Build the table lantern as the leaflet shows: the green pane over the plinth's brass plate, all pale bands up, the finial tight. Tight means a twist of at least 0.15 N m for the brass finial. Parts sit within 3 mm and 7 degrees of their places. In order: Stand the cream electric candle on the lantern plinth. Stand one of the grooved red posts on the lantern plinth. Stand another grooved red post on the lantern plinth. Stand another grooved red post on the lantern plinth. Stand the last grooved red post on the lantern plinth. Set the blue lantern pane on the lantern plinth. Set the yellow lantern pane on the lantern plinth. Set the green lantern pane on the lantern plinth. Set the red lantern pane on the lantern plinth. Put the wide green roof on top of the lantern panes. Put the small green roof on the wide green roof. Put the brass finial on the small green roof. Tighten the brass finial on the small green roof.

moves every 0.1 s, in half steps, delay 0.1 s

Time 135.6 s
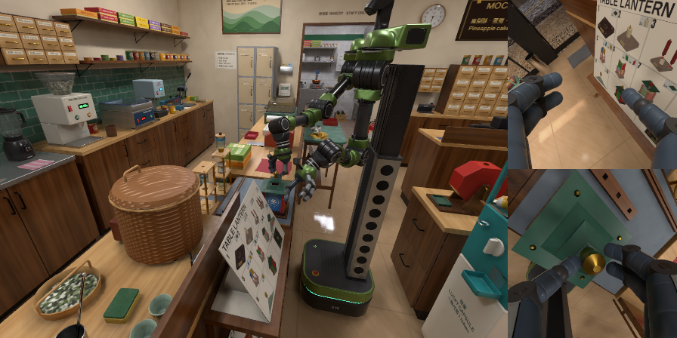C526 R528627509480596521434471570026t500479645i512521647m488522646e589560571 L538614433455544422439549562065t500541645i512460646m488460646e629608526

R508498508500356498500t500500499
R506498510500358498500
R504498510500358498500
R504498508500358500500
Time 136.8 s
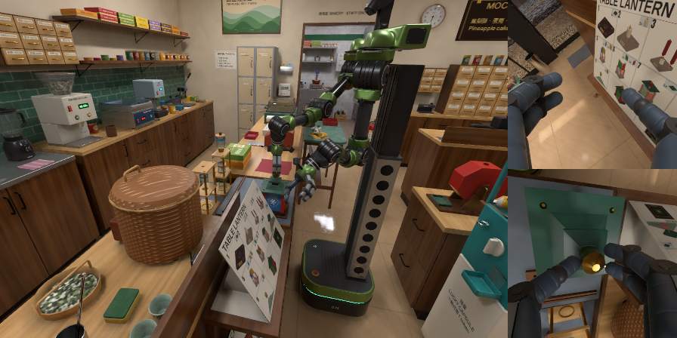C526 R527627510502596471506471404026t500478645i512521647m488521646e589559570 L538614433455544422439549562065t500541645i512460646m488460646e629608526

R498498500500358500500
R500498500500358502500t500501500
R500498498500358502500
R502498498500356502500t500501499
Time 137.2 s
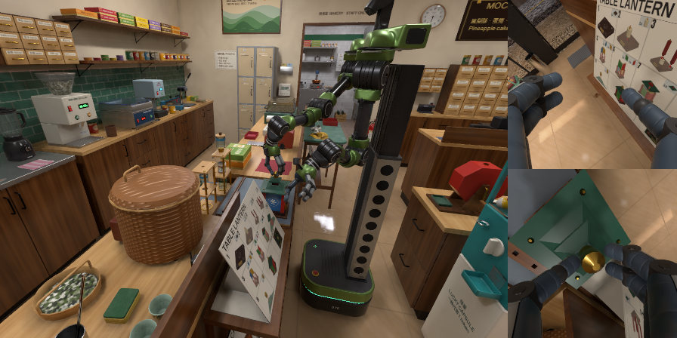C526 R527627510523596481574471439026t500478646i512521647m488521646e589558570 L538614433455544422439549562065t500541645i512460646m488460646e629608526

R502498498500356502500
R502498496500356502500
R502498496498362502500
R502498498498390502500
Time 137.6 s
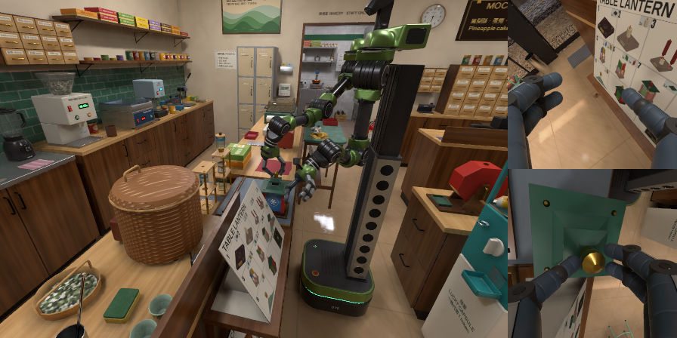C526 R527627509529596504595471512026t500479645i512521647m488521646e589559570 L538614433455544422439549562065t500541645i512460646m488460646e629608526

R502498500498422502500
R502498502500458502500t500499501i500501500
hold
hold
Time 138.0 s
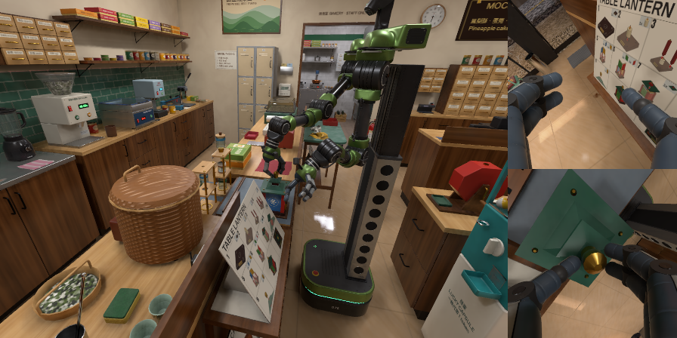C526 R527627509524596516581472551026t500478645i512521647m488521646e590560570 L538614433455544422439549562065t500541645i512460646m488460646e629608526

Rt500499500m500501500
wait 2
R504498504500502500500t500505500i500495500m500495500
R504498504500504500500m500495500
Rt500505500i500495500m500495500
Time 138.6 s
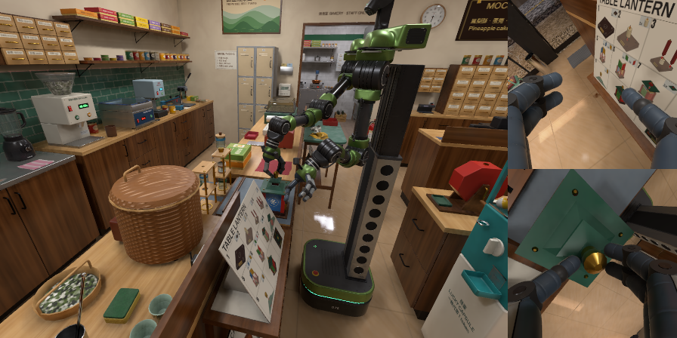C526 R527627509524596516581472552023t500479646i512520647m488520647e590560570 L538614433455544422439549562065t500541645i512460646m488460646e629608526

R504498504498506500500t500501500i500495500m500495500
R504498504498506500500t500503499i500498499m500498499
R504498504500510500500t500507497i500495498m500496498
R504500504500528500500t500511495i500493497m500494497
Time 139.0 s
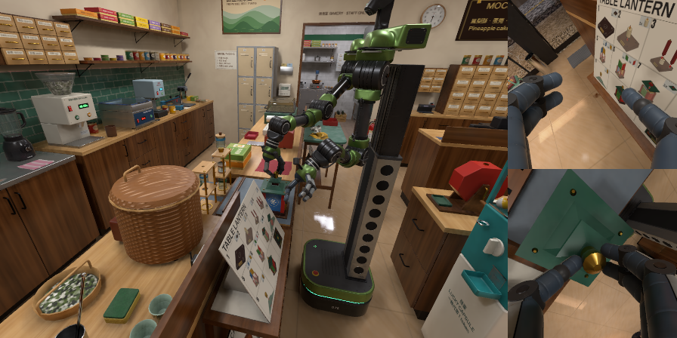C526 R527627509524596514582472549020t500481646i512517647m488517647e590561571 L538614433455544422439549562065t500541645i512460646m488460646e629608526

R504500504500552500500t500511496i500492497m500493497
R504500506500586500500
R504500508500616500500m500492498
R504500510500634500500
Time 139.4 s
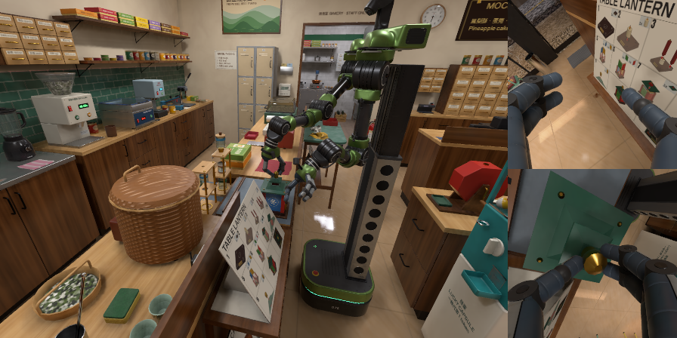C526 R527627510528596506594471521018t500482645i512517646m488517646e590561571 L538614433455544422439549562065t500541645i512460646m488460646e629608526

R504500510500642500500
R506500508502644500500
R506500508502646500500
R508500506502646500500
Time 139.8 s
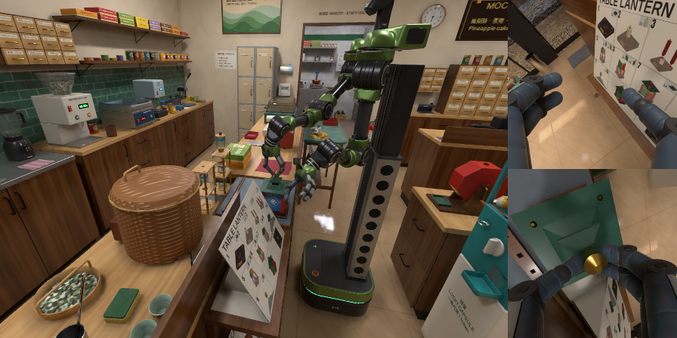C526 R527627510524596484580471447018t500482645i512517646m488517646e590561571 L538614433455544422439549562065t500541645i512460646m488460646e629608526

R508500506502646500500
R510500504502646500500
R510500502500644500500
R512500502500644500500
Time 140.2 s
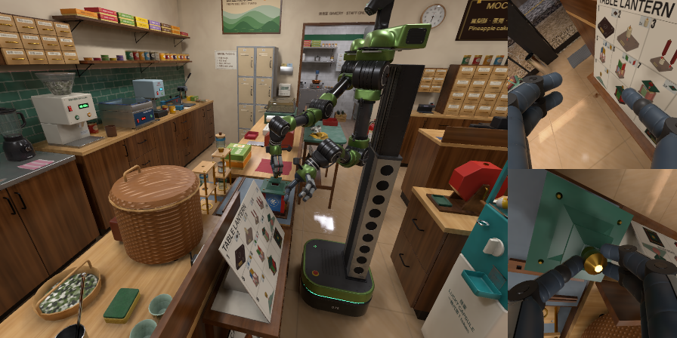C526 R528627510504596472515471405017t500482645i512517646m488517646e589560570 L538614433455544422439549562065t500541645i512460646m488460646e629608526

R510500500500644498500
R510498500500646498500
R508498498500646498500
R508500496498646498500
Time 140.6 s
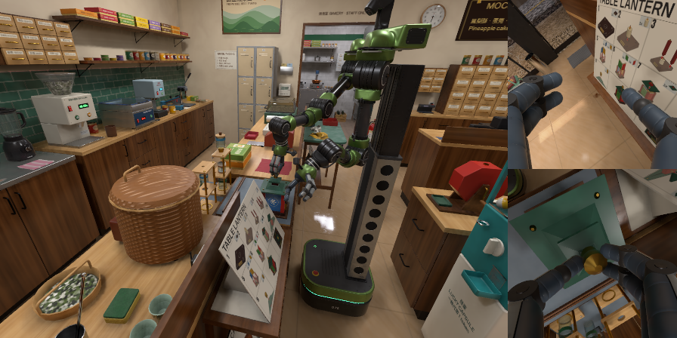C526 R528627510481596478441471425017t500482645i512517646m488517646e589559570 L538614433455543422439549562065t500541645i512460646m488460646e629608526

R508500496498644498500
R506500496498646500500
R506498498498646500500
R504498496498646500500
